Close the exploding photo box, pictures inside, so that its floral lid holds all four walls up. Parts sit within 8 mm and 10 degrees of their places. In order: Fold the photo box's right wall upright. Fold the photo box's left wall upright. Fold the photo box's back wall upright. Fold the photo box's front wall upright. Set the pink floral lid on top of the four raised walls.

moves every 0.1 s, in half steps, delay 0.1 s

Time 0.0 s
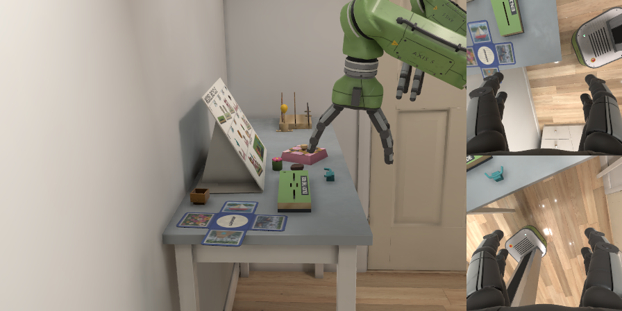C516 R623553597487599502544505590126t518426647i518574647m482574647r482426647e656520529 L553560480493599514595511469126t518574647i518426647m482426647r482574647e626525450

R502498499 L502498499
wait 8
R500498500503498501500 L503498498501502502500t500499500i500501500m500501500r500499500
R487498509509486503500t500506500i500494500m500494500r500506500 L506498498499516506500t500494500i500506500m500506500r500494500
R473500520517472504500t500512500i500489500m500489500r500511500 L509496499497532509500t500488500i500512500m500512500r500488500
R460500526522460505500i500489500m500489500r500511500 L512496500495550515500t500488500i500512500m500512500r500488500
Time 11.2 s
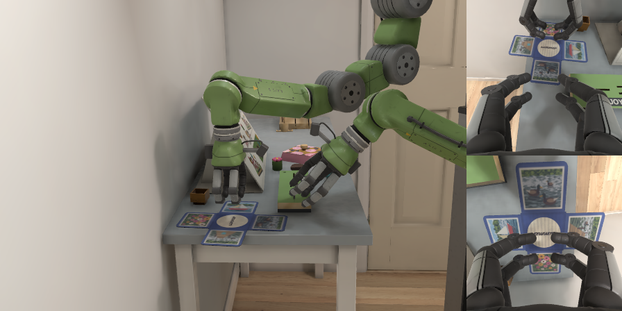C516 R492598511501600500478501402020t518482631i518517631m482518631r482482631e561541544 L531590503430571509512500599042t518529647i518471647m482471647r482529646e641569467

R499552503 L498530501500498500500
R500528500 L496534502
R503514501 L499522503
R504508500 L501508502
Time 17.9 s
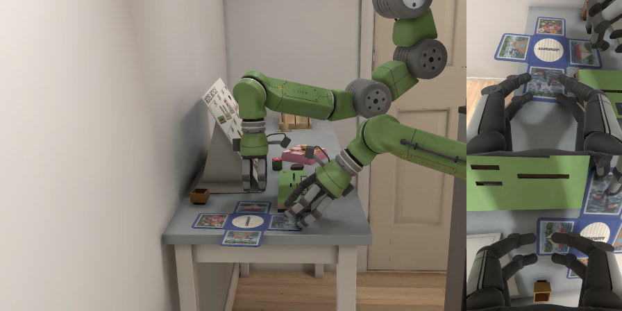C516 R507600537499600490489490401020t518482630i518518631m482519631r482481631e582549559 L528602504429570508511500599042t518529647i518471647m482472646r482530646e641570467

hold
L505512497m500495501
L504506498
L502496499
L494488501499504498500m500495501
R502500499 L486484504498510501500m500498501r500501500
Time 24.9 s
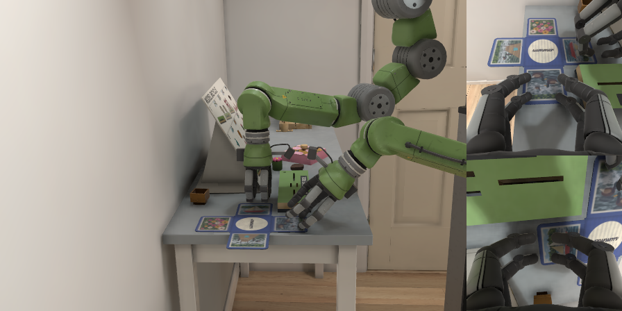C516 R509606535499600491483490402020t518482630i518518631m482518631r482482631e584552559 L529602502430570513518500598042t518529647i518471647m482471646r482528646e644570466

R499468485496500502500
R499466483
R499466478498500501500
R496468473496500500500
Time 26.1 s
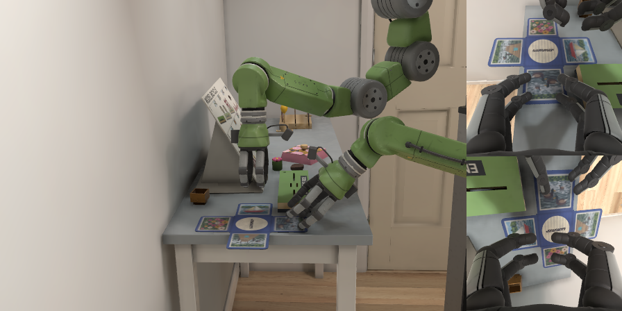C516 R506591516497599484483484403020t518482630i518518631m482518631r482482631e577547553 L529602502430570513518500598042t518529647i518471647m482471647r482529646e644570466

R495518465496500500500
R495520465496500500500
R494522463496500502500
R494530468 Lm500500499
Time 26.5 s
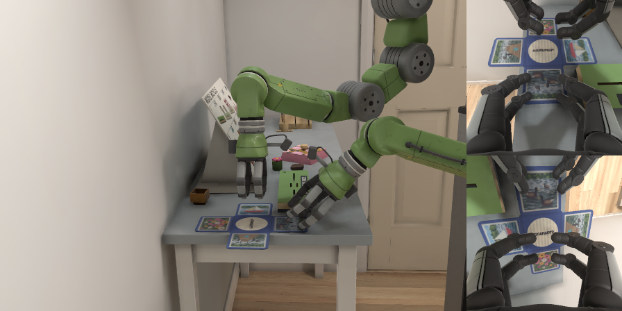C516 R504595507497598481483480403020t518482630i518518631m482518631r482482631e575549551 L529602502430570513518500598042t518529647i518471647m482471647r482529646e644570466

R495536476
R497538484498500501500
R499538489
R502528495 Lm500499500
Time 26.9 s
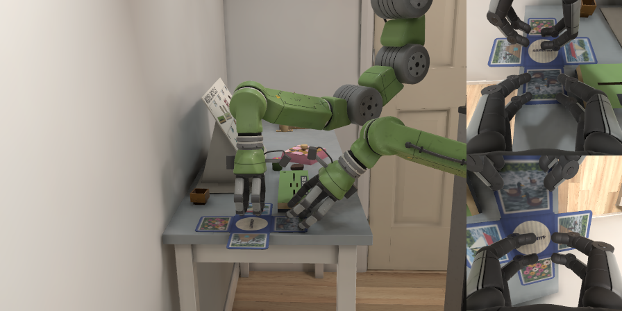C516 R503603501497598480483480404020t518482630i518518631m482518631r482482631e573551548 L529602502430570513518500598042t518529647i518471647m482471646r482529646e644570466

R501512497
R502502499
R503500501
R503500501
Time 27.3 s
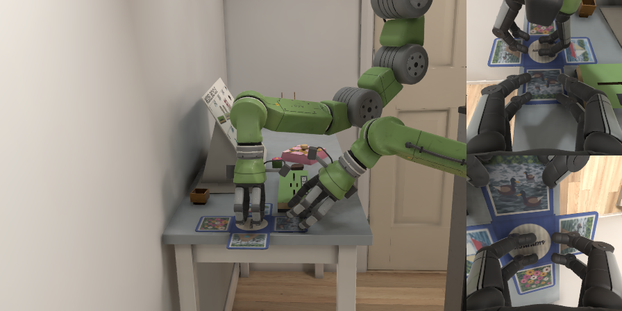C516 R502607500496598479483479404020t518482630i518518631m482518631r482482631e573552548 L529602502430570513518500598042t518529647i518471647m482471646r482529646e644570466

Lm500500501
hold
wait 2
R505490520502494499500 Lm500499500
R508482540504490500500
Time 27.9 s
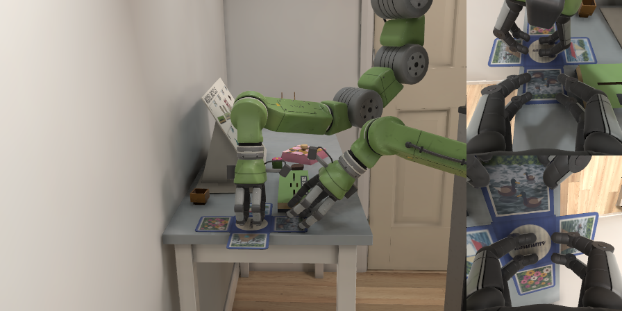C516 R503607501497598480484479404020t518482630i518518631m482518631r482482631e573552548 L529602502430570513518500598042t518529647i518471647m482471647r482529646e644570466

R511486566506492499500
R515496584511498499500
R515500593513500499500
R515502593513500499500
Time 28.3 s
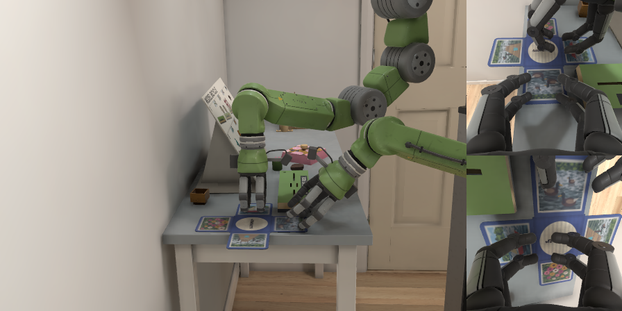C516 R505605516498599485488485402020t518482630i518518631m482518631r482482631e577552553 L529602502430570513518500598042t518529647i518471647m482471647r482529646e644570466

R513508589510500498500e523494525 Le498500501
R511516579
R507522548
R503520516
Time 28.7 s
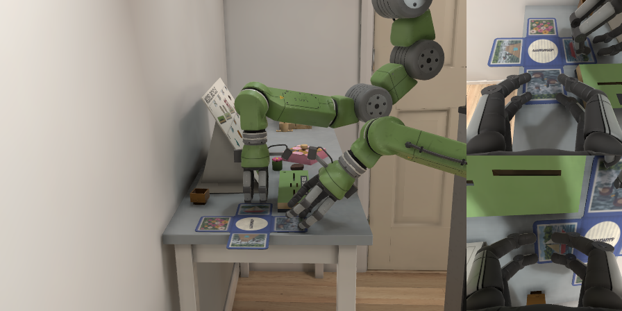C516 R508607534499599490488490401020t518482630i518518631m482518631r482482631e583552558 L529602502430570513518500598042t518529647i518471647m482471647r482529646e644570466

R501514502
R501506497
R503502492
R502502486
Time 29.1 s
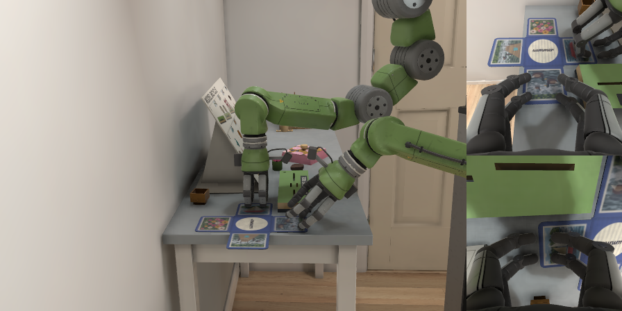C516 R508609535499600490488490401020t518482630i518518631m482518631r482482630e583553559 L529602502430570513518500598042t518529647i518471647m482471647r482529646e644570466

R500502487
R501502488
R502502490
Rt500501501
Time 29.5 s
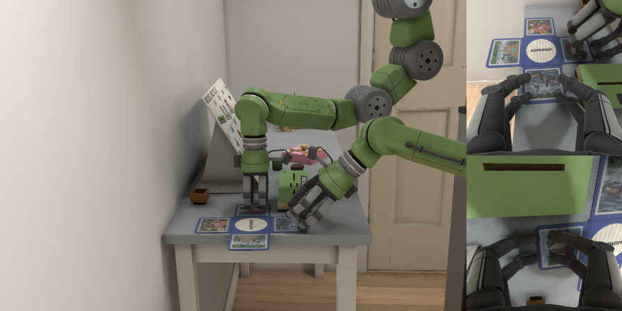C516 R507610533499600491488491401021t518481630i518518631m482518631r482482630e582553558 L529602502430570513518500598042t518529647i518471647m482470647r482529646e644570466

Rr500499501 Lm500501500
hold
hold
hold
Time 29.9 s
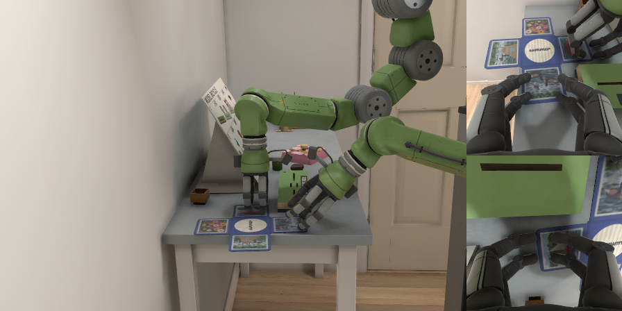C516 R507609532499600491488491401020t518482631i518518631m482518631r482482630e582553558 L529602502430570513518500598042t518529647i518471647m482470647r482529646e644570466

Lm500502500
hold
R502502499
R494500496500494500500
R487496495500488500500
R489494496498490501500
R497492499
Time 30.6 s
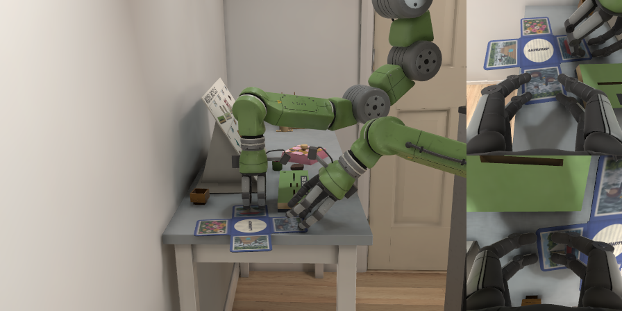C516 R506609532500600491492491401020t518482631i518518631m482518631r482482631e580552557 L529602502430570513518500598042t518529647i518471647m482471647r482529646e644570466

R502488499
R502484499
R501488497
hold
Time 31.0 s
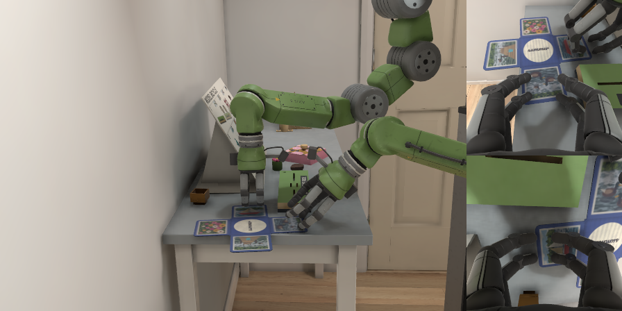C516 R505607532499599490494490401020t518482631i518518631m482518631r482482631e580552557 L529602502430570513518500598042t518529647i518471647m482471647r482529646e644570466

hold
Rr500501500
R503498501
R503500505
R502502510
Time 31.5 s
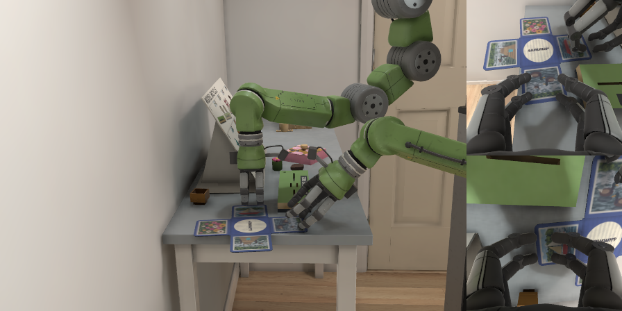C516 R505607531499599490494490401020t518482631i518518631m482518631r482482631e580552557 L529602502430570513518500598042t518529647i518471647m482471647r482529646e644570466

R502510508
R503516505
R502514504
R502506499 Lm500500499
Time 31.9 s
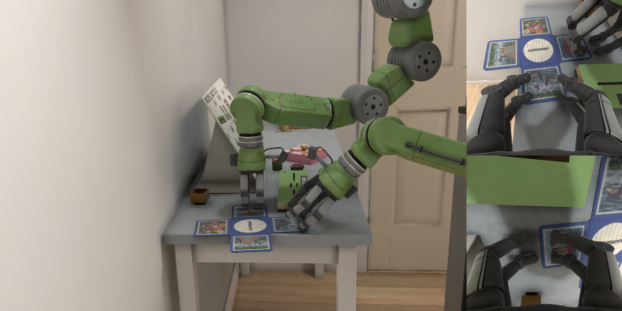C516 R505609533500600490494490401020t518482631i518518631m482518631r482482631e580552558 L529602502430570513518500598042t518529647i518471647m482471647r482529646e644570466

R501504493t500499500r500499500
R501502488
R502502486t500499500 Lm500499500
R501502488 Lm500499501r500500501
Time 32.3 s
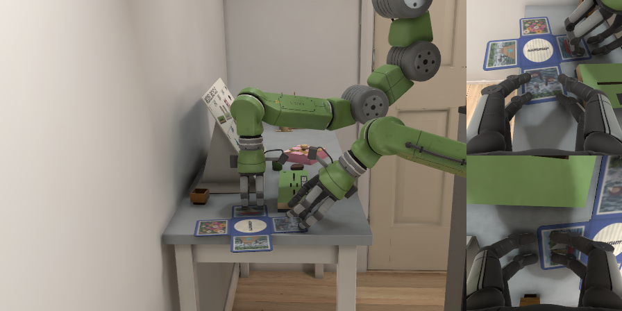C516 R505609532499600490494490401020t518482630i518518631m482518631r482482630e580553558 L529602503430570513518500598042t518529647i518471647m482472646r482529646e644570466

R501502493
Lr500501501
hold
hold
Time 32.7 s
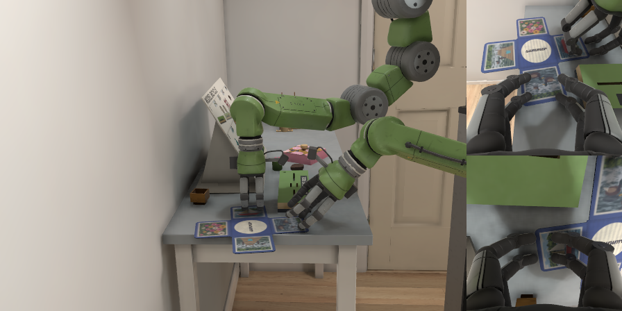C516 R505609531499600490494490401021t518481630i518518631m482518631r482482630e579553557 L529602502430570513518500598042t518529647i518471647m482471647r482528647e644570466

R494500496500492500500
R487496495500484500500
R489494496500488500500t500501501
R496492497
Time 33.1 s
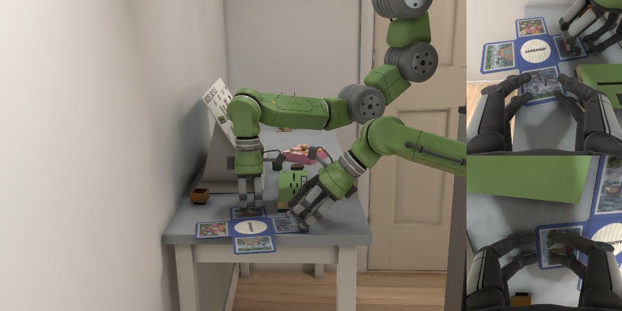C516 R503609530500600490501490400021t518481630i518518631m482518631r482482631e578552556 L529602502430570513518500598042t518529647i518471647m482471647r482529647e644570466

R502488499 Lr500501500
R502484499
R502488499
Rt500500499
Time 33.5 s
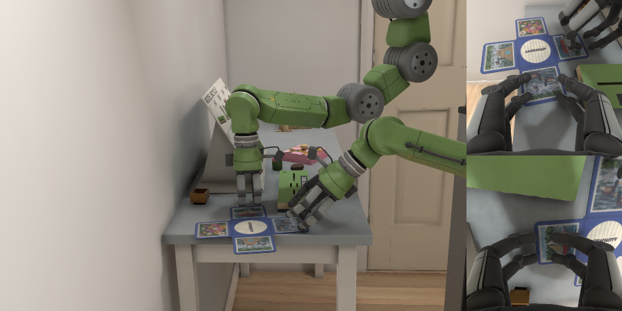C516 R503607530500600490501490400020t518482631i518518631m482518631r482482631e577551556 L529602502430570513518500598042t518529647i518471647m482471647r482529647e644570466

Lr500501500
hold
R503500501
R503500505
R502502510
R502510508
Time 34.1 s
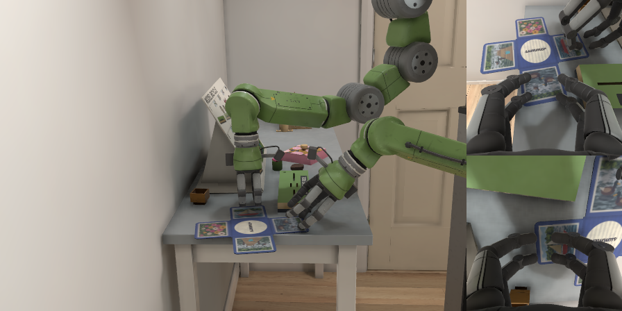C516 R503607530500600490501490400020t518482630i518518631m482518631r482482631e577551556 L529602502430570513518500598042t518529647i518471647m482471647r482529647e644570466

R500518504
R501514502
R502506499
R503502492
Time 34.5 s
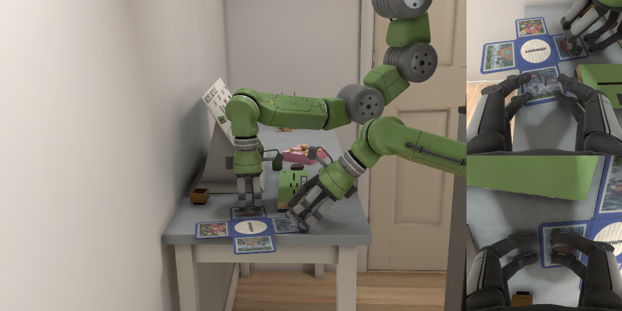C516 R503609531500600490501490400020t518483630i518518631m482518631r482482630e577552557 L529602502430570513518500598042t518529647i518471647m482471647r482529647e644570466

R503502488t500499501
R503502488 Lm500501500
R503502488r500500501
hold
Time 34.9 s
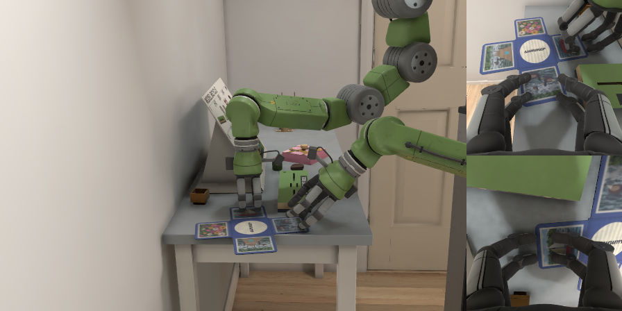C516 R503609529500600490501490400020t518482630i518518631m482518631r482482630e577552556 L529602502430570513518500598042t518529647i518471647m482471647r482529647e644570466

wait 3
Lm500500499r500501499
hold
hold
R498500496500494500500 Lr500500501
R495498494500488500500t500501501 Lr500499501
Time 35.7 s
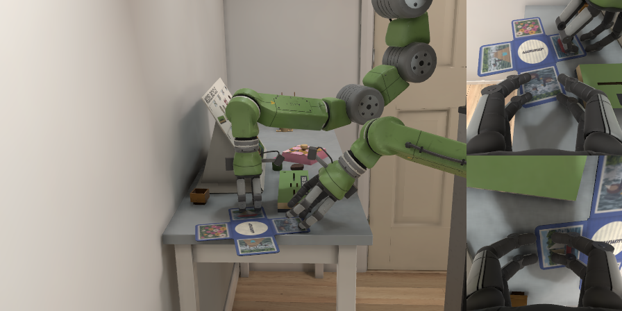C516 R503609529500600491501491400021t518482630i518518631m482518631r482482631e577552556 L529602502430570513518500598042t518529647i518471647m482471646r482530646e644570466

R496494495 Lm500500501
R499492498
R502486499
R504484498t500500499
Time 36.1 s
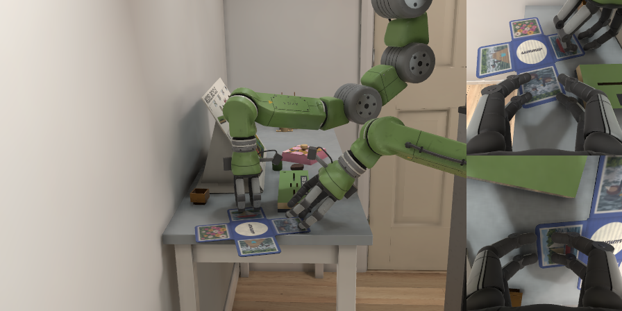C516 R502609528501600491507491401020t518482631i518518631m482518631r482482631e575551555 L529602502430570513518500598042t518529647i518471647m482471646r482529647e644570466

Lr500499500
R502496499
hold
hold
R501500506
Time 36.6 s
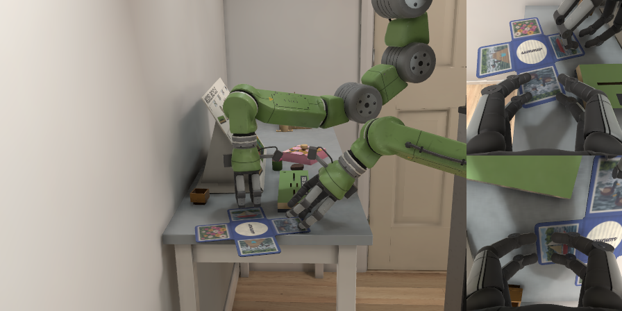C516 R502607527501600490507490401020t518482630i518518631m482518631r482482631e575550555 L529602502430570513518500598042t518529647i518471647m482471647r482529647e644570466

R501504511
R502510508
R501516506
R502512504
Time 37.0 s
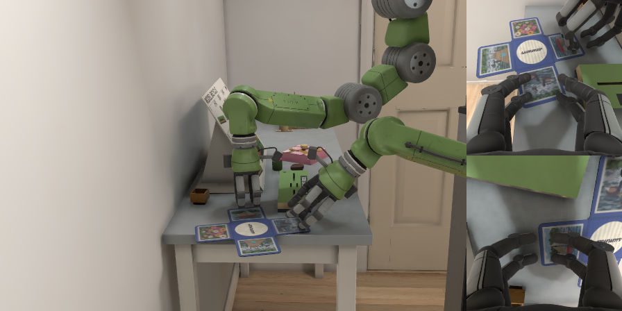C516 R502608529501600491507491401020t518482630i518518631m482518631r482482631e575551556 L529602502430570513518500598042t518529647i518471647m482471647r482529647e644570466

R502506499
R503504492
R503502488
R505502487
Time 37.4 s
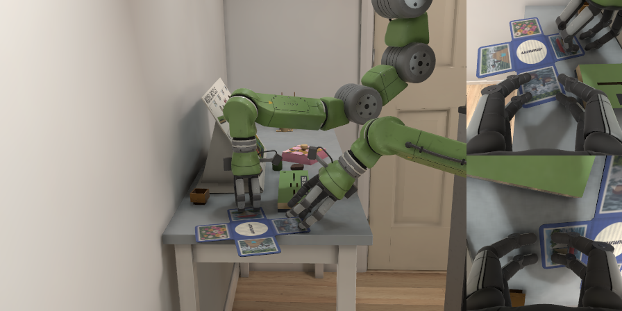C516 R501610529500600491507491401020t518483630i518518631m482518631r482482630e575551556 L529602503430570513518500598042t518529647i518471647m482471647r482529647e644570466

R503502488t500499501
R503502492
hold
hold
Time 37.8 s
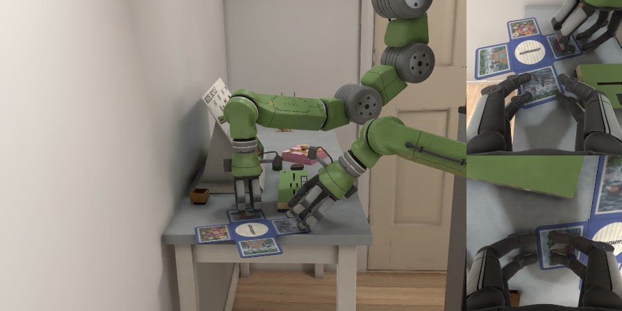C516 R502609527500600491507491401020t518482630i518518631m482518631r482482630e575551555 L529602502430570513518500598042t518529647i518471647m482471647r482529647e644570466

R498500496500494500500
R495498494500490500500
R495494494 Lm500501499r500500499
R498492496
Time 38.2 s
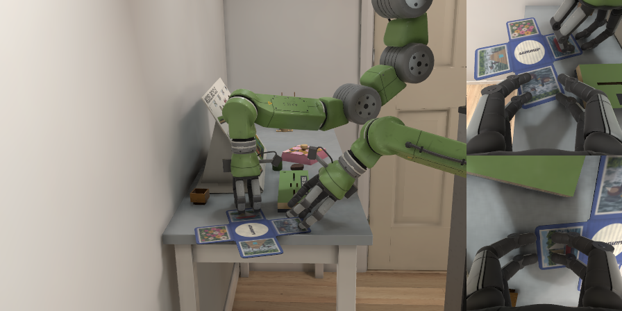C516 R501609526501600491511491401021t518482631i518518631m482518631r482482631e574551554 L529602502430570513518500598042t518529647i518471647m482471647r482529647e644570466

R502486499
R502484499 Lr500501500
R502488499
Lm500500501
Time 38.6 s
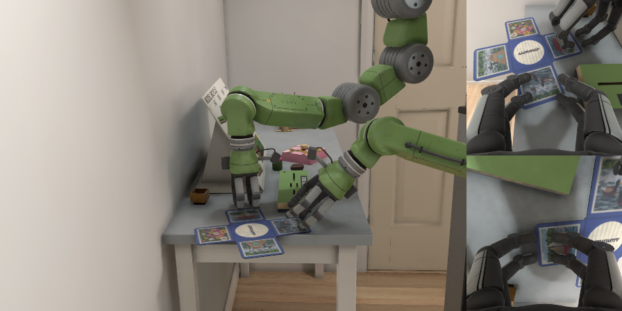C516 R500607526501600491511491401021t518481631i518518631m482518631r482482631e574550554 L529602502430570513518500598042t518529647i518471647m482471646r482528646e644570466

Lr500500501
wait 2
Lm500499500
R503492496
R504474485
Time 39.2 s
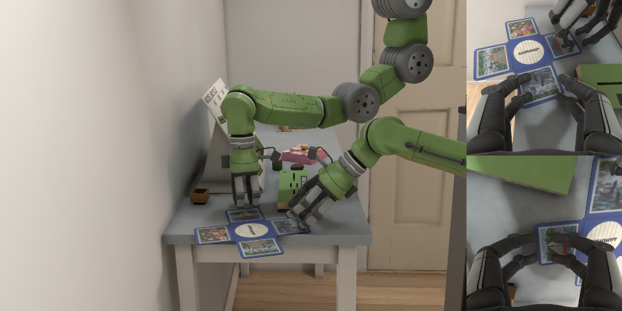C516 R501607526501600491511491401021t518481631i518518631m482518631r482482631e573550554 L529602502430570513518500598042t518529647i518471647m482472647r482529647e644570466

R505464469504498500500
R509474438509498500500 Lm500499500
R511488415512498501500
R514494407514498502500
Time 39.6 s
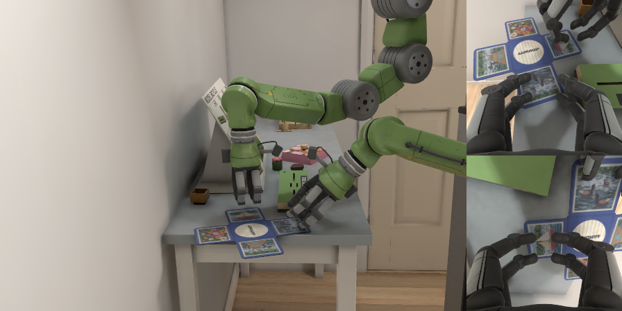C516 R501601518501600494512494401021t518481631i518518631m482518631r482482631e572548551 L529602503430570513518500598042t518529647i518471647m482471647r482529647e644570466

R514496407514498502500 Lr500501500
R514496407512498503500
R515496409512498503500e480472439
R515496409512498503500e479466432 Lm500501500
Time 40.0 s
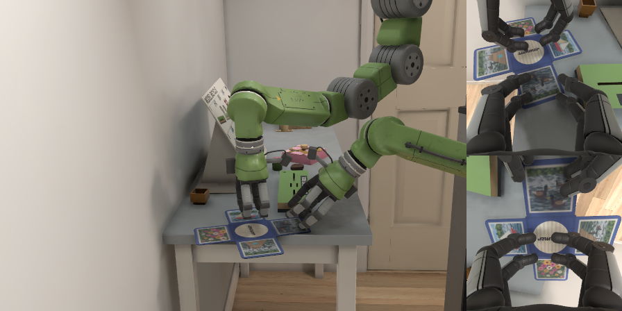C516 R504601498499600505513505401021t518481631i518518631m482518631r482482631e567544538 L529602502430570513518500598042t518529647i518471647m482471646r482529647e644570466

R512496408512498503500 Lm500501500
R513496410512500501500
R511502415510500502500
R510530431508498503500
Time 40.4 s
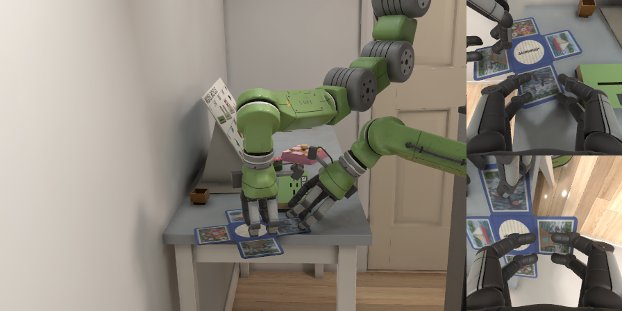C516 R506600478498599516514516402021t518481631i518518631m482518631r482482631e562536522 L529602502430570513518500598042t518529647i518471647m482471646r482529647e644570466

R506546453505498502500 Lm500499500
R506540480
R503526496 Lr500499499
R500514504
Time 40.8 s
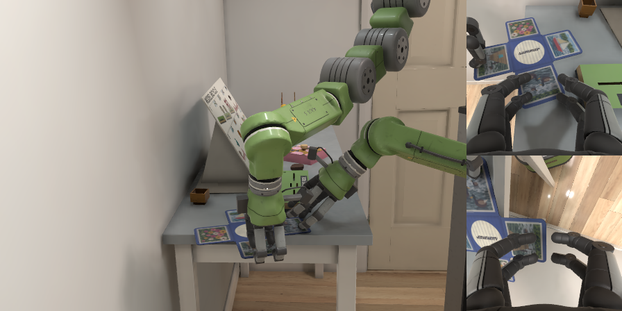C516 R508608467497598522515522404021t518481631i518518631m482518631r482482631e559530511 L529602502430570513518500598042t518529647i518471647m482471646r482530647e644570466

R499504507
R500502513 Lr500500501
R496500520500502500500
R490498520500508500500
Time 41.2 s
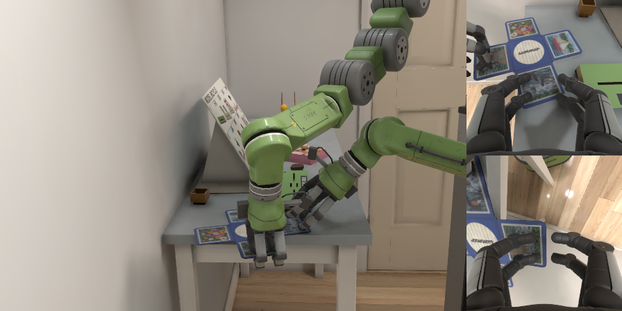C516 R508610468497598521515521403021t518481631i518518631m482518631r482482631e559532512 L529602502430570513518500598042t518529647i518471647m482471646r482529646e644570466

R487498519500512500500
R486498518498514501500
R487498519500514500500
R487498519500514500500
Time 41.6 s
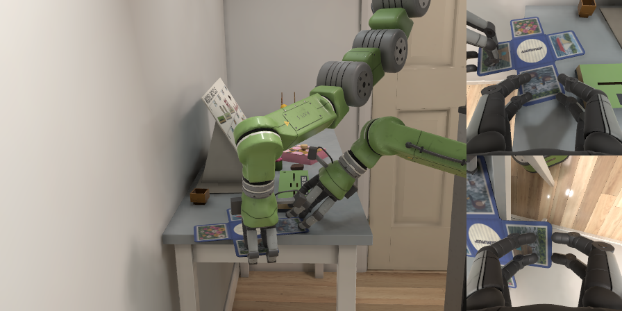C516 R505610472499598520507520402021t518481631i518518631m482518631r482482631e557532514 L529602502430570513518500598042t518529647i518471647m482471646r482529647e644570466

R487498519500514500500 Lr500500499
R490500520500514500500
R490498520501514502500
R490498520501516502500
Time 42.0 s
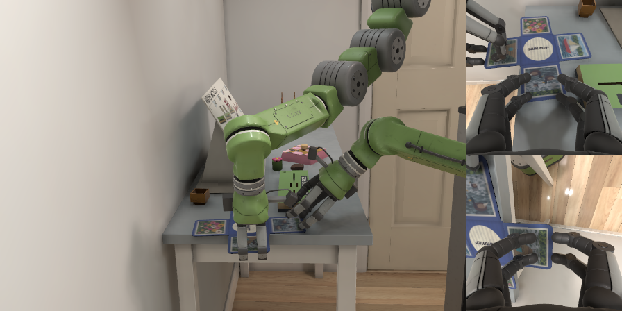C516 R502610476501598521496521402021t518481631i518518631m482518631r482482631e555532516 L529602502430570513518500598042t518529647i518471647m482471646r482529646e644570466

R491498519500514500500
Lr500500501
hold
hold
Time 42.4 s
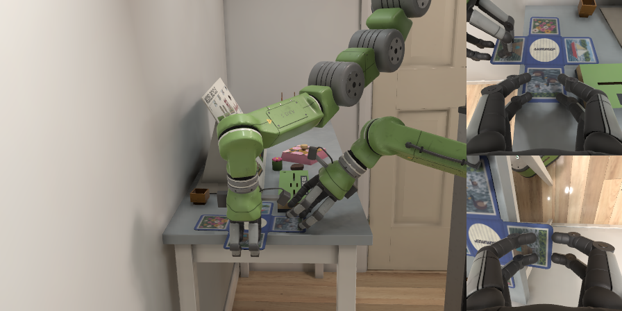C516 R500610479503598521488521403021t518481631i518518631m482518631r482482631e554532517 L529602502430570513518500598042t518529647i518471647m482471646r482529646e644570466

hold
hold
R502498504
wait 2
L501504502
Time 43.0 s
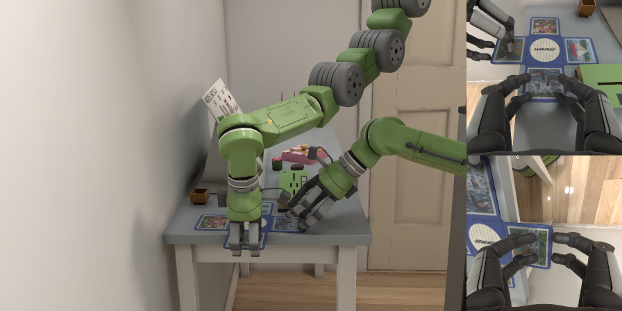C516 R500610479503598521488521403021t518481631i518519631m482518631r482482631e554533518 L529602502430570513518500598042t518529647i518471647m482471646r482529647e644570466

L503506501
L504510500
L504512500
Ri500499499
Lm500501501
